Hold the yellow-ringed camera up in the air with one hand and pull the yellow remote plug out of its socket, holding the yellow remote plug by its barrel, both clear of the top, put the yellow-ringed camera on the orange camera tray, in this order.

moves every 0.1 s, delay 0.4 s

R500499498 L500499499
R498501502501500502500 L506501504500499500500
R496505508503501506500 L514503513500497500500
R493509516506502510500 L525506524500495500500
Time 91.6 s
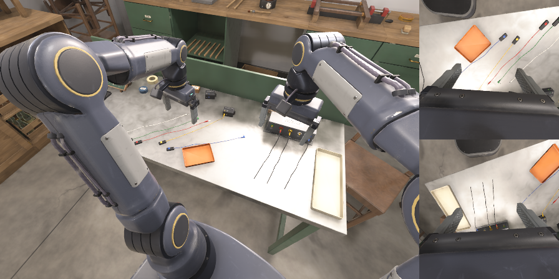C551 R551604339500600500418500557110e558539261 L475621376500600500418500557110e450536306

R489512522508503514460 L533509533501494500470
R486513526509503516460 L538511538501493500500
R487514527509503517460 L539512539501493500500
R486513527510503517460 L539513539501493500500
R487512526510503517460 L538513538501493500500
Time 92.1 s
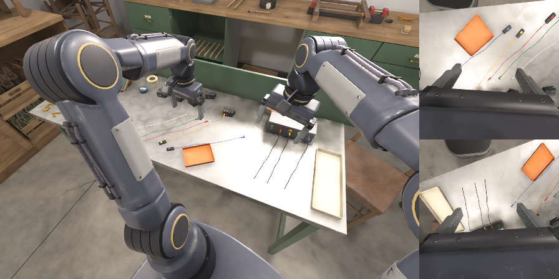C551 R547607346487599507420485559096e561541264 L484624385500600500414500552096e455540317

R486512526510503517465 L538514538501493499500
R488512526509503517500 L537516538501493499500
R487512526509503517500 L537518538502493500500
R488512527510503517500 L537520538502493500500
R487511526510503517500 L534523534501493500500
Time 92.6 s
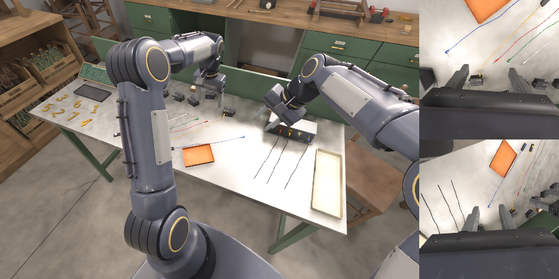C551 R540615361459588524433453557024e568546269 L504631406500600500408500540080e470553338

R488511526510503517500 L530527531501493499500
R488510525509503517500 L523527523501494499500
R489510525509502517500 L513524513501496500500
R491507520508502513500 L505514504501498500500
R493506514506502510500 L501505500501499500500
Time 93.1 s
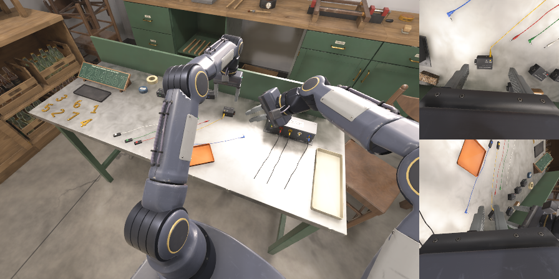C551 R533621375437567540454427550018e578555278 L522643425500600501404500528080e489577353

R496502506504501506500
R499500502
R500499499
hold
hold
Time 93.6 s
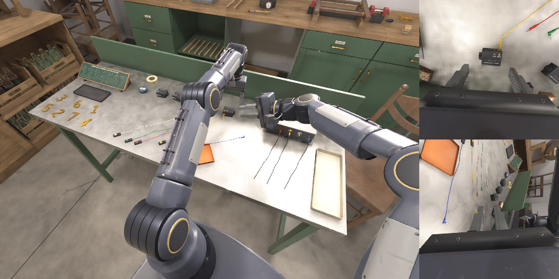C551 R529625385427548549472414543018e586568284 L525650429500600502403500524080e494587356

hold
hold
R500498497 L500498496
hold
hold
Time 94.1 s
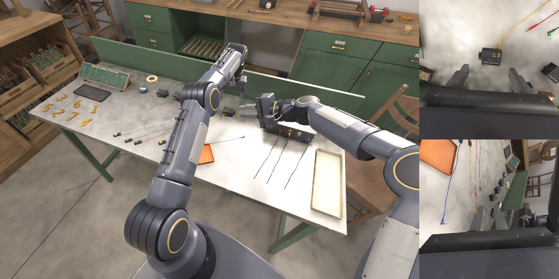C551 R529625385427547549473413542018e586568284 L525650429500600502403500524080e494587356

hold
L499510498
L498520498
L498529498
L499532498
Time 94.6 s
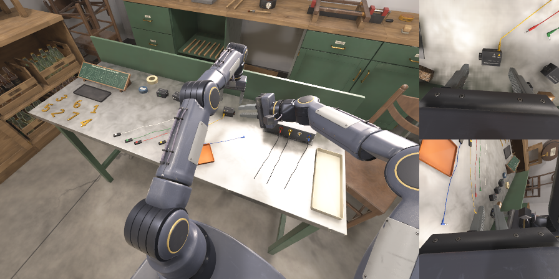C551 R529625385427547549473413542018e586568284 L525650428500600502403500524080e493586355

L500530498
L500524499
L500516499
L500510498
L500504498
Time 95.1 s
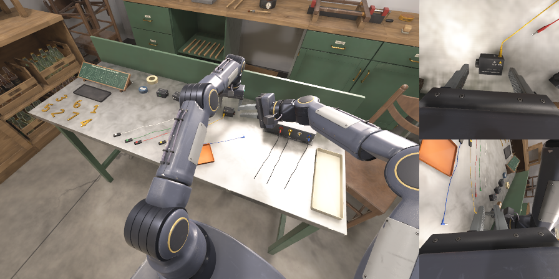C551 R529625385427547549473414542018e586568284 L525663428500600501403500524080e493589357

L500501498
hold
L500499498500500500460
L500499498500500500460
L500499498500500500460
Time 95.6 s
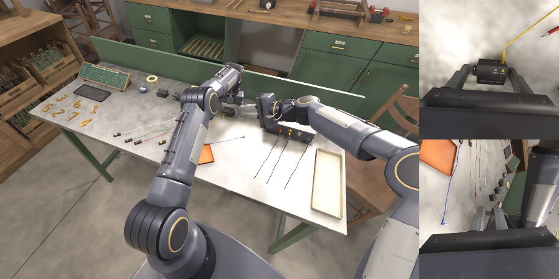C551 R529625385427547549473414542018e586568284 L525670428500600502403500524080e493592358

L500499498501500500460
L500499498501500500460
L500499498500500500490
L500499499500500500490
L500499499500500500490
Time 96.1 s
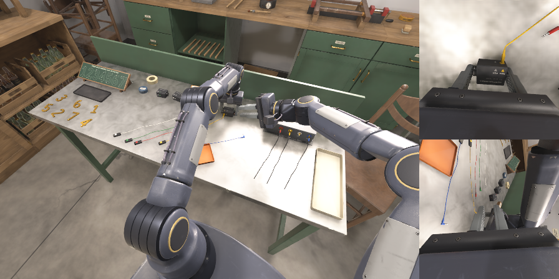C551 R529625385427547549473414542018e586568284 L525670428500600502403500524060e493592358

hold
hold
hold
hold
L498487495
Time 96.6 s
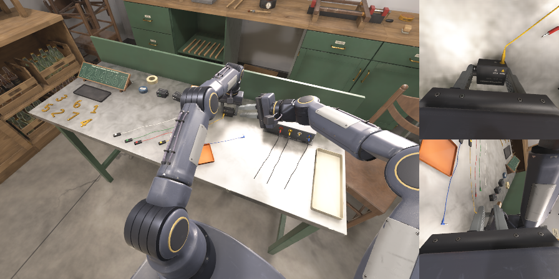C551 R529625385427547549473414542018e586568284 L525670428500600502403500524059e493592358

L495476490499501499500
L493466483495503495500
R499499498500500501500 L491467477490506491500
R493504501501500503500 L488468473488508489500
R484511503503499506500 L486470470487509488500
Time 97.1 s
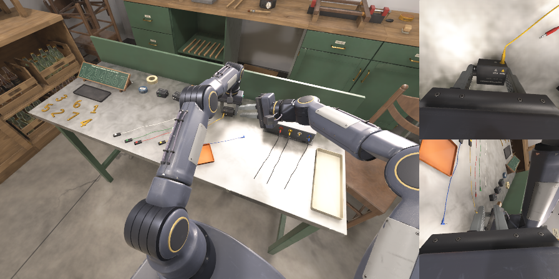C551 R529625384427547549473414542018e586568284 L524666427501600501403500525059e491587356

R473518506504498509500 L486472468486509488500
R466520509505497512500 L485475467486508488500
R463520511506497513500 L484477466487508488500
R466517510506497512500 L484480468488508489500
R474512508504498508500 L488484474490507491500
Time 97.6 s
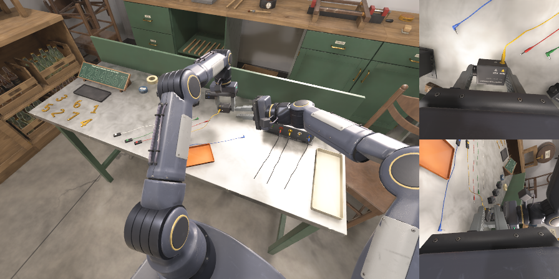C551 R525628386423542549477411540018e588571286 L519652416516597483408521534059e480578355

R484507505502499504500 L492490482493504494500
R492502502 L496494490
R497500499
hold
hold
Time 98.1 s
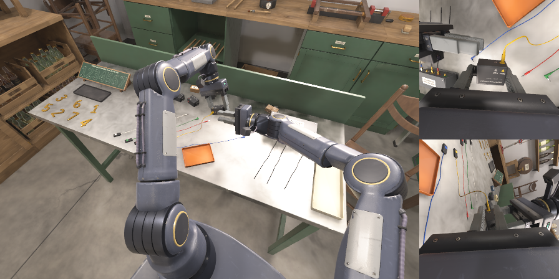C551 R508638392415523548493405532018e586593297 L511642400530587461419545538059e467572352

L500499498
hold
R497500500
R491502504
R487503506
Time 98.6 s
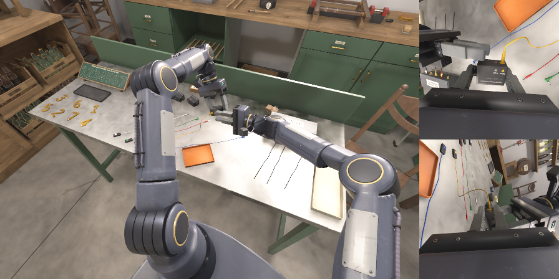C551 R507638392415522548493405531018e585594297 L511642400530586460420546538059e466571352

R487503507501500500500
R489502505
R492502503
R495500501
hold
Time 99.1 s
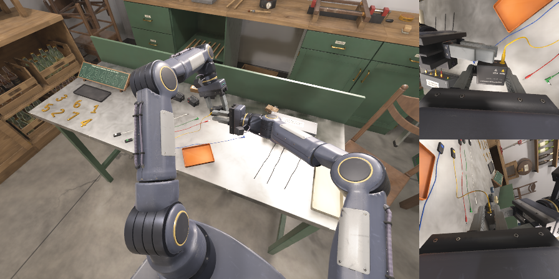C551 R503639395415522548493405531018e581596299 L511642400530586460420546538059e466571352

R500499499
R501499499500500500482
hold
hold
hold
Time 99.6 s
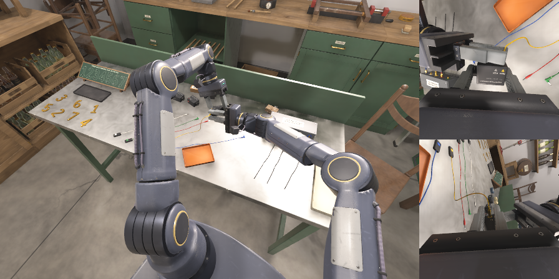C551 R500640396415522548493405531018e578598301 L511642400530586460420546538059e466571352

hold
hold
hold
hold
R499498497 L501499500
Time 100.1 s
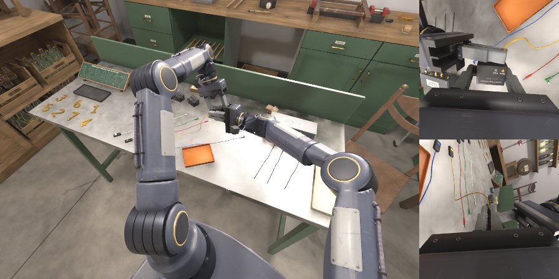C551 R500640396415522548493405531005e578598301 L511642400530586460420546538059e466571352

R498498496 L502499501
R497497493 L502500502
R495497490 L503500503
R493496487 L504501505
R494496489 L504501505500501500500
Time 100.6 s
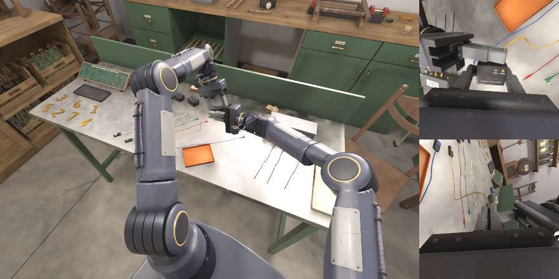C551 R500640396415522548493405531004e578597300 L511642400530586459420546538059e466572352

R495496490 L504500504
R495497491 L504500503
L502499501
hold
L500499499
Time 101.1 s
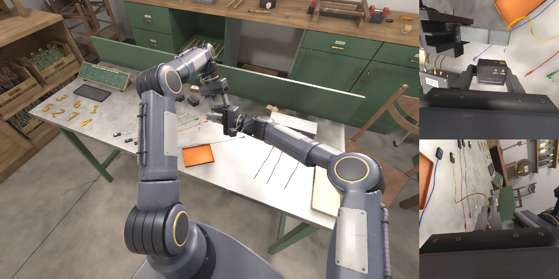C551 R497639392415522548493405531004e581595299 L513642403530586459420546539059e469575354

R500499498
R501499498 L500498499
R503501499497502499500 L497497503
R507505499493504498500 L493495507
R510508500488506497500 L492495507
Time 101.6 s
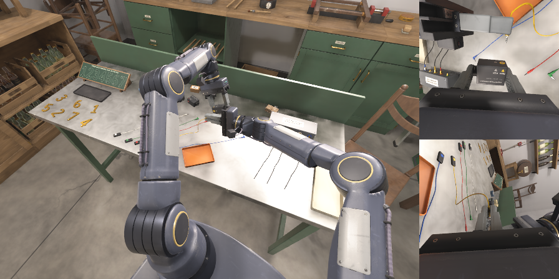C551 R496639391415522548493405531004e581595299 L513643403530586459420546539059e470576354

R512511500485507496500 L493495505
R513511500484507495500 L496497502
R513512500484508495500
R514512500484508495500
R514513499484508495500
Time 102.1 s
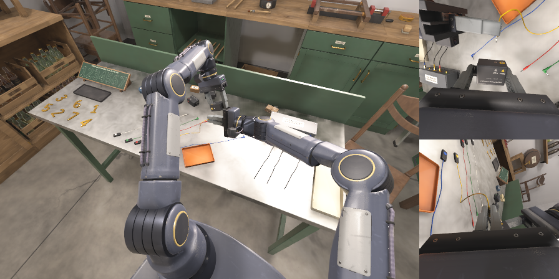C551 R500642391420533550492412546004e579589298 L510641407530586459420546539059e470579356

R513514499484508495500
R512514499483508495500
R512514499483508495500
R512514498483508495500
R511515498484508495500
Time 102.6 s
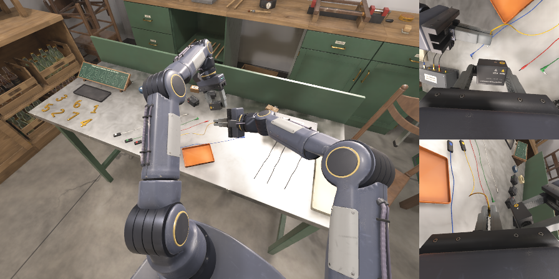C551 R507649391430554547493429571004e568580297 L510641407530586459420546539059e470580356

R509515497484508495500
R508514497485508496500
R507513497487506496500
R506515498492504498500
R505518498496502499500
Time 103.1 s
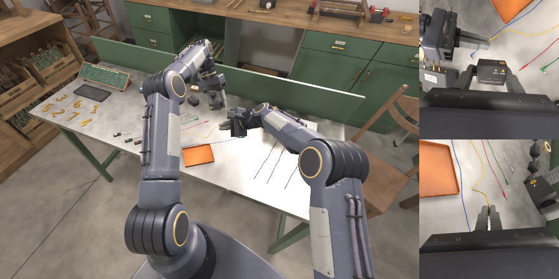C551 R513656391441571539499451587004e558579298 L510641407530586459420546539059e470579356

R504516499
R502511499500500500513
hold
R501501499
hold
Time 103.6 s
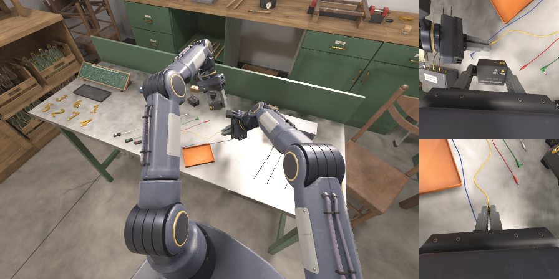C551 R516666391447579531505467594004e553587301 L510641407530586459420546539059e470579356

hold
R500499498
hold
hold
hold
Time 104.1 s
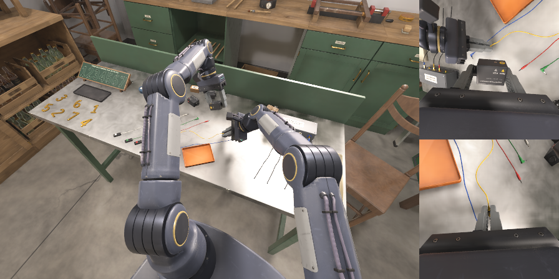C551 R516668391447579530504467594004e553588302 L510641407530586459420546539059e470579356

hold
hold
R504491496 L495499488503500502500
R509483494 L489500476507500504500e479463480
R512473491 L484501465510499507500e475453470
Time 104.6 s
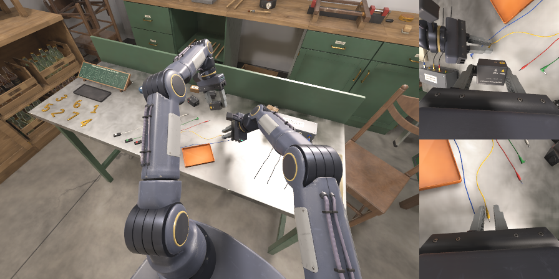C551 R516668391447579531505467594017e553588302 L510641407530586459420546539059e470579356

R512468491 L481503460511499508500
R511464493 L479506456512499509500
R508464494 L476509453513500510500
R505471495 L476514453513500510500
R502478497 L477518453513500510500
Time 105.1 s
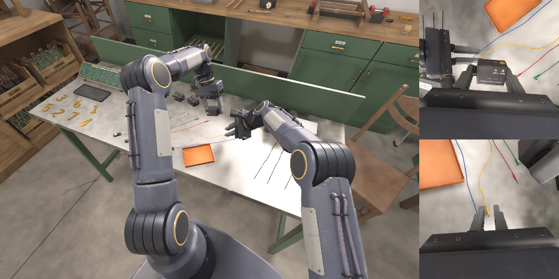C551 R520660389447579531505466594017e555582300 L505642397524592469417536542059e463566348

R501488499 L479524457513499509500
L482528463511499508500
L487527472508500506500
L493520482
R500499498 L497511490
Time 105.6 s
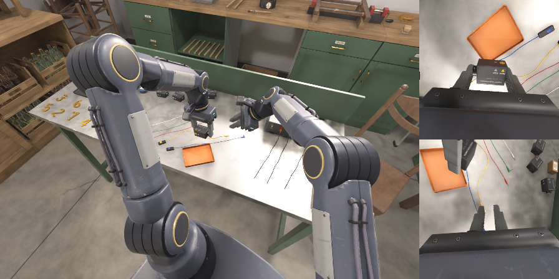C551 R523645388447579531505467594017e557572295 L492651373506600495412508547059e455544324

hold
hold
hold
L500499499
hold
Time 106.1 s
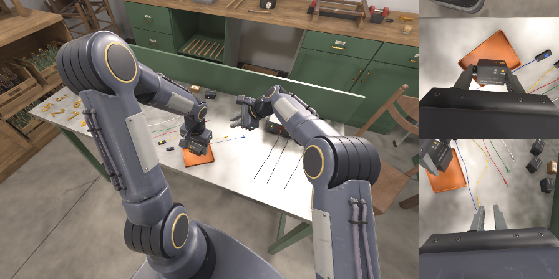C551 R523645387447579530505467594017e557572295 L488660364501600502412500547059e456542322

hold
L500499500
hold
hold
hold
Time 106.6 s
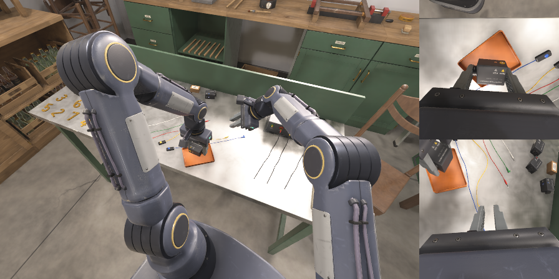C551 R523645387447579531505467594017e557572295 L488660364501600502412500547059e456542322

hold
L501506498
L501513498
L501517498
L501515499
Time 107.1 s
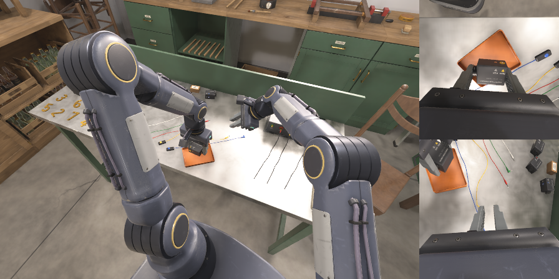C551 R523645387447579531505467594017e557572295 L488660365501600502412500547059e456543322

L501511499
L500507499500500500511
hold
hold
L500500499
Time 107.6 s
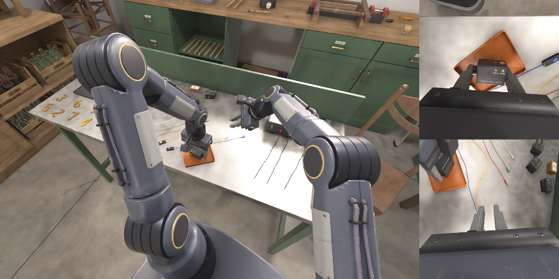C551 R523645387447579531505467594017e557572295 L488668364501600502412500547059e459546328

hold
hold
hold
hold
hold
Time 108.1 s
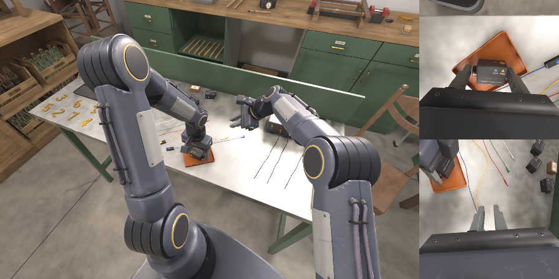C551 R523645387447579531505467594017e557572295 L488669365501600501412500547070e459546328

L500498499
L500490499
L500480499
L501468499
L501459498
